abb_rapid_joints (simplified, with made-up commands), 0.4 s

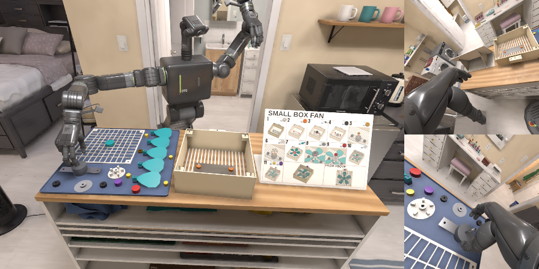R joints 114 92 -103 90 75 -64 23, 432 -614 84, 0 0 -100, 92 -40 0, 66, tips 15 7 124, 23 87 125, 6 88 125, -10 40 66, -21 39 60. L joints 17 135 46 104 133 -92 42, 259 236 443, 0 0 -100, -100 0 0, 96, tips 15 12 123, 21 -106 124, 4 -106 125, -13 -107 122, -28 -104 102. Torso joints 271. Base. Camera 1235 -446 640, -76 35 -55, 40 92 3
T_ROB_R: MoveAbsJ [114.3,92.4,-102.7,89.8,75.4,-64.0,23.0], v10, fine, tool0;
T_ROB_R: g_MoveTo 65.9;
T_ROB_R: Set_thumb [15.1,6.6,124.3];
T_ROB_R: Set_index [23.2,87.4,125.3];
T_ROB_R: Set_middle [6.0,87.6,125.3];
T_ROB_R: Set_ring [-9.8,40.1,65.9];
T_ROB_R: Set_little [-21.4,39.1,59.7];
T_ROB_L: MoveAbsJ [17.0,135.1,46.3,104.0,132.8,-91.8,41.9], v10, fine, tool0;
T_ROB_L: g_MoveTo 96.0;
T_ROB_L: Set_thumb [15.0,12.0,123.1];
T_ROB_L: Set_index [21.1,-105.6,124.2];
T_ROB_L: Set_middle [4.0,-106.2,125.3];
T_ROB_L: Set_ring [-12.6,-106.9,121.5];
T_ROB_L: Set_little [-28.2,-104.4,102.2];
Set_torso [270.5];
Set_base [0.0,0.0,0.0];

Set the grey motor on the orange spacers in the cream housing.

T_ROB_R: MoveAbsJ [112.0,93.4,-104.1,88.9,75.4,-59.9,22.2], v80, fine, tool0;
T_ROB_R: Set_thumb [15.0,6.5,124.3];
T_ROB_R: Set_index [23.3,87.5,125.2];
T_ROB_R: Set_middle [6.0,87.4,125.2];
T_ROB_R: Set_ring [-9.9,40.2,65.2];
T_ROB_R: Set_little [-21.2,39.1,59.8];
Set_base [0.1,-0.1,0.0];
